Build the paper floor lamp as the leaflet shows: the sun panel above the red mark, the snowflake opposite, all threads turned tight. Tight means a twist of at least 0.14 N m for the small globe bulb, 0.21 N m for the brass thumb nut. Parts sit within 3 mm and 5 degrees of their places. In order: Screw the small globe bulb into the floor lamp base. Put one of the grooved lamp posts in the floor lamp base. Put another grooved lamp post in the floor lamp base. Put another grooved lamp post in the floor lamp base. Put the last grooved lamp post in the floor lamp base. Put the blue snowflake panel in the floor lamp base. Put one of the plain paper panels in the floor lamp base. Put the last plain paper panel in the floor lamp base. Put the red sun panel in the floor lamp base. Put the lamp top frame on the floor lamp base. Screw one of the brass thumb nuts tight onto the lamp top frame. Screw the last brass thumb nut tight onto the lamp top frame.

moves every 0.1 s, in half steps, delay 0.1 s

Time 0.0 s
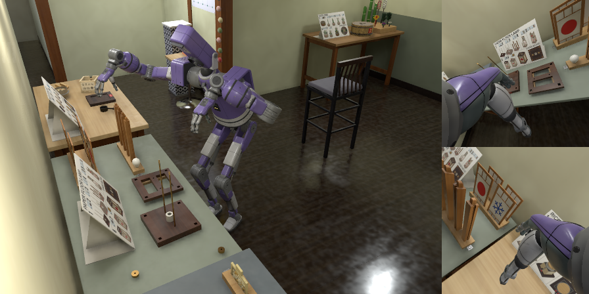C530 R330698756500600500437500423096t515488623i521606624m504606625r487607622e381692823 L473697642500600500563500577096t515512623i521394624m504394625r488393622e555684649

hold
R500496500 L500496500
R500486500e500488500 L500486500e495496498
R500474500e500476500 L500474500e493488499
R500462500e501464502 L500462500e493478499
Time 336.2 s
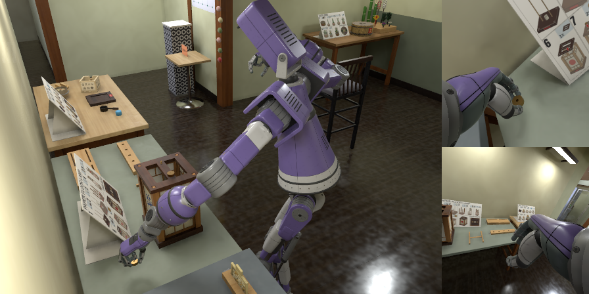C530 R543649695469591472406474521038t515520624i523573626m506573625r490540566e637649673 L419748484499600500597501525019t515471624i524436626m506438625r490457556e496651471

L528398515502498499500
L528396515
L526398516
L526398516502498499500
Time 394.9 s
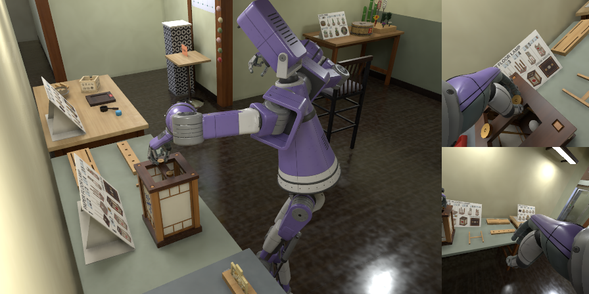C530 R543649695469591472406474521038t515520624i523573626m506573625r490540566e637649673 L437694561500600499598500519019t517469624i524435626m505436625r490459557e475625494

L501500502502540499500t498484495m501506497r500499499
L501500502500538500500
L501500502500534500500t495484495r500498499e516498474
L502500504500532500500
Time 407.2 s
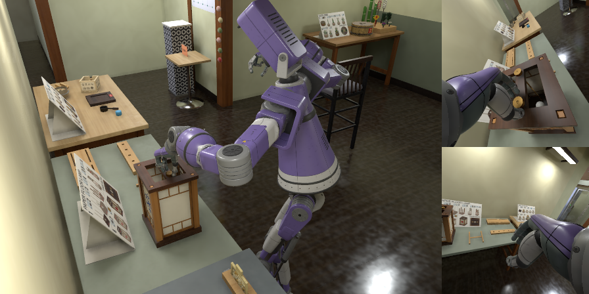C530 R543649695469591472406474521038t515520624i523573626m506573625r490540566e637649673 L448691539500600500574500432037t515479624i524427626m507427625r490460565e508635462

L509450478500498500500t500502500i500498500m500498500e527508491
L519462457500496500500t500505500i500495500m500495500e546518480
L527474442500496500500t500502500i500499500m500499500e560528477
L531478431500494500500t500506500i500494500m500494500
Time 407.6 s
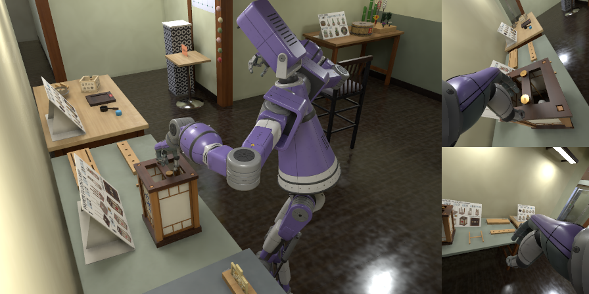C530 R543649695469591472406474521038t515520624i523573626m506573625r490540566e637649674 L451682533500600500575500434044t515483624i524423626m507423625r490460566e514637459

L532482430499494498500t500502500i500499500m500499500
L532484430499496498500t500507500i500493500m500493500
L531482433499496498500t500502500i500499500m500499500
L532482430499494498500t500507500i500493500m500493500e564528497
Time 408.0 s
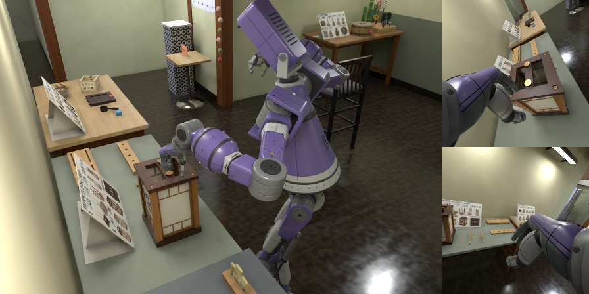C530 R543649695469591472406474521038t515520624i523573626m506573625r490540566e637649673 L458677518500600500577500437054t515487624i524419626m507419625r490460566e530643455

L531482431500494500500t500502500i500499500m500499500e561530501
L527482437500494500500t500507500i500493500m500493500
L524484445
L515492468499498498500
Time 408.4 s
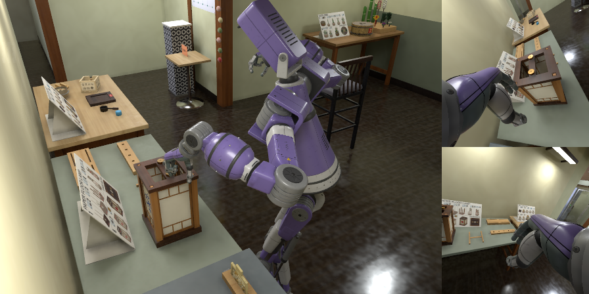C530 R543649695469591472406474521038t515520624i523573626m506573625r490540566e637649673 L465673502500600500580500440067t515494625i524412626m507412626r490460566e545649455

hold
hold
L498500501
hold
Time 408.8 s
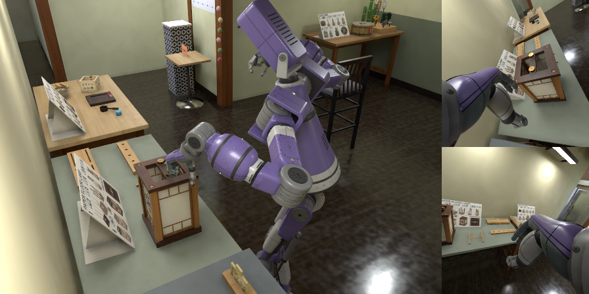C530 R543649695469591472406474521038t515520624i523573626m506573625r490540566e637649673 L465673501500600500580500440070t515495625i524411626m507411625r490460566e546649455

hold
hold
hold
hold
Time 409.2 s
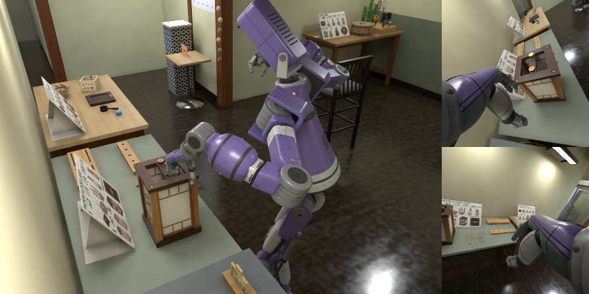C530 R543649695469591472406474521038t515520624i523573626m506573625r490540566e637649673 L465673501500600500580500440070t515495625i524411626m507411625r490460566e546649455

hold
hold
hold
hold
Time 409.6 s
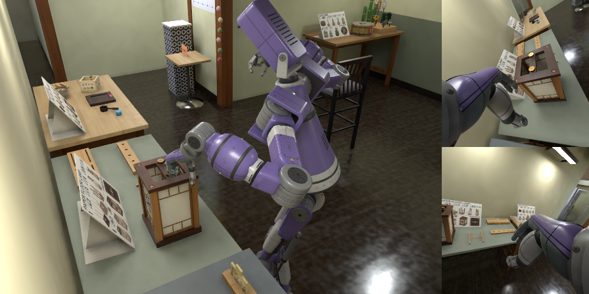C530 R543649695469591472406474521038t515520624i523573626m506573625r490540566e637649673 L465673501500600500580500440070t515495625i524411626m507411625r490460566e546649455

done
